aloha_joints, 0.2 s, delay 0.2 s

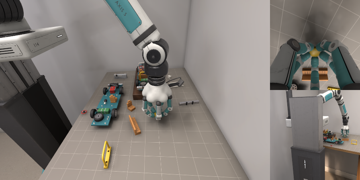R joints 18 62 84 0 34 108, 620 -183 37, 0 0 -100, -59 -81 0, 20, tips 0 -18 146, 17 -6 146, 10 15 145, -11 15 146, -18 -6 146. Torso joints 806. Base. Camera 571 -560 406, -6 84 -55, 99 0 -11
[0.317, 1.083, 1.468, 0.004, 0.588, 1.884, 0.13, 0.000, -0.018, 0.146, 0.017, -0.006, 0.146, 0.010, 0.015, 0.145, -0.011, 0.015, 0.146, -0.018, -0.006, 0.146, 0.806, 0.000, 0.000, 0.000]

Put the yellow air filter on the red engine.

[0.290, 0.979, 1.621, 0.005, 0.541, 1.928, 0.03, 0.000, -0.016, 0.145, 0.013, -0.005, 0.144, 0.009, 0.013, 0.144, -0.010, 0.013, 0.144, -0.015, -0.006, 0.145, 0.806, 0.000, 0.000, 0.000]
